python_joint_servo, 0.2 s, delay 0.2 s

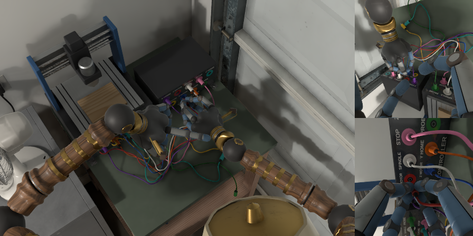R joints 39 41 -88 91 -16 -23 -76, 864 45 917, 85 50 -19, -48 54 -69, 8, tips 0 -13 178, 15 0 178, 0 15 178, -12 0 178. L joints 56 72 -80 120 77 -76 39, 667 125 1069, 27 -44 -86, -87 27 -41, 32, tips 0 26 163, 146 0 157, 0 -26 163, -146 0 157. Torso joints 354. Base. Camera 4 114 2301, 50 -2 -87, -9 -100 -3
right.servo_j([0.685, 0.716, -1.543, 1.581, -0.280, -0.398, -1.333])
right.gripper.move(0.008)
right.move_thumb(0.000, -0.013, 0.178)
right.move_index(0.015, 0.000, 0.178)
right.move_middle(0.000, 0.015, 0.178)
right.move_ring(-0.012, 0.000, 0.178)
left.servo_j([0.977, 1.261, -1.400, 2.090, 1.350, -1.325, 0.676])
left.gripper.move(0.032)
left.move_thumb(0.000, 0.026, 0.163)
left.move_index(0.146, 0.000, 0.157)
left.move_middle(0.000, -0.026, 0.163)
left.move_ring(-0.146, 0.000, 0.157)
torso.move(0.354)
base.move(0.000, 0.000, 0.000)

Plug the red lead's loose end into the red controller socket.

right.servo_j([0.628, 0.729, -1.502, 1.530, -0.283, -0.387, -1.318])
right.gripper.move(0.000)
right.move_thumb(0.000, 0.007, 0.165)
right.move_index(-0.014, 0.000, 0.158)
right.move_middle(0.000, -0.015, 0.157)
right.move_ring(0.018, 0.000, 0.156)
left.gripper.move(0.033)
left.move_ring(-0.146, 0.000, 0.158)
